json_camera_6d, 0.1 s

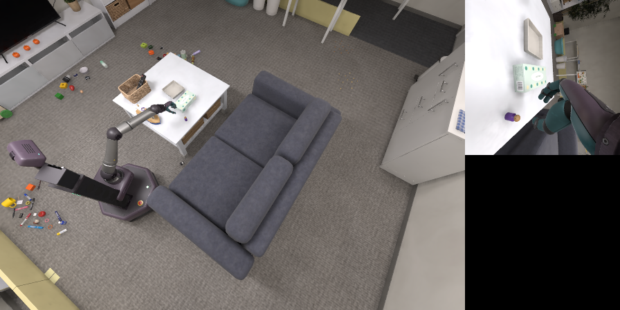R -525 -409 1762, 56 27 78, -8 -92 38, 41, tips 15 19 124, 23 75 125, 6 75 125, -10 40 66, -21 39 59. Base. Camera 2080, 3 -40 -92
{"arm": {"position": [-0.525, -0.409, 1.762], "rotation": [-0.825, 0.274, 0.494, -0.080, -0.923, 0.378], "gripper": 0.041, "thumb": [0.015, 0.019, 0.124], "index": [0.023, 0.075, 0.125], "middle": [0.006, 0.075, 0.125], "ring": [-0.010, 0.040, 0.066], "little": [-0.021, 0.039, 0.059]}, "base": [0.000, 0.000, 0.000]}

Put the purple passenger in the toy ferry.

{"arm": {"position": [-0.492, -0.390, 1.796], "rotation": [-0.835, 0.244, 0.493, -0.037, -0.919, 0.392], "gripper": 0.041, "thumb": [0.015, 0.018, 0.124], "index": [0.023, 0.075, 0.125], "middle": [0.006, 0.075, 0.125], "ring": [-0.010, 0.040, 0.066], "little": [-0.021, 0.039, 0.059]}, "base": [0.000, 0.000, 0.000]}
